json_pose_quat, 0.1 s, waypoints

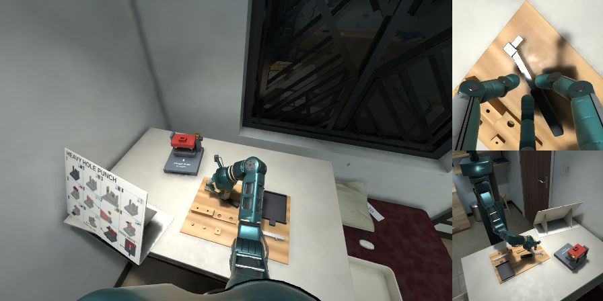R 432 314 66, -1 33 -94, 52 -80 -28, 25, tips 0 -21 153, 18 10 152, -18 10 152. Base. Head 34 46. Camera 96 46 742, 58 39 -71, 56 -83 0
{"arm": {"position": [0.432, 0.314, 0.066], "rotation": [0.161, -0.949, -0.269, -0.040], "gripper": 0.025, "thumb": [0.000, -0.021, 0.153], "index": [0.018, 0.010, 0.152], "middle": [-0.018, 0.010, 0.152]}, "base": [0.000, 0.000, 0.000], "head": [0.596, 0.794]}

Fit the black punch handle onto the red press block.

{"arm": {"position": [0.423, 0.321, 0.066], "rotation": [0.164, -0.948, -0.269, -0.044], "middle": [-0.018, 0.010, 0.153]}, "head": [0.590, 0.794]}
